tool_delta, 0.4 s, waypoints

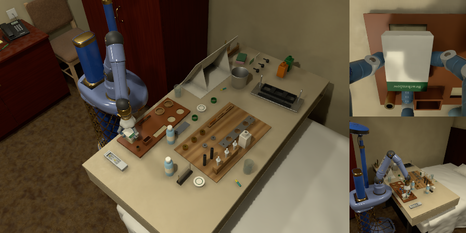R -328 1396 1135, 1 100 0, 94 -1 33, 58, tips 0 -39 146, 34 18 146, -29 17 146. Base. Camera 2332, -4 74 67, 100 5 0

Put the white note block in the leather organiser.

R502500517502500500485t501517496i483484493m509493497 B500500500
